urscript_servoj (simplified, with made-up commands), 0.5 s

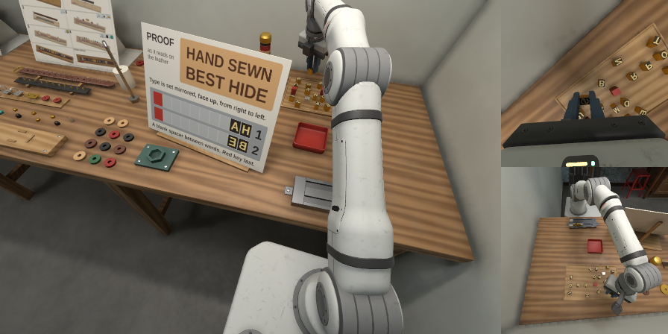R joints -16 53 44 -9 75 50, 788 167 79, 18 -11 -98, -54 -84 0, 17. Torso joints 362. Base. Camera -8 171 541, 54 16 -83, 29 -96 0
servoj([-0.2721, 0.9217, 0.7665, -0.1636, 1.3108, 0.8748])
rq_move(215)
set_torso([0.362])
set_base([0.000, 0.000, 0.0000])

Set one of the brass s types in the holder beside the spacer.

servoj([-0.2415, 0.5174, 1.4889, -0.0682, 0.9308, 0.2962])
rq_move(231)
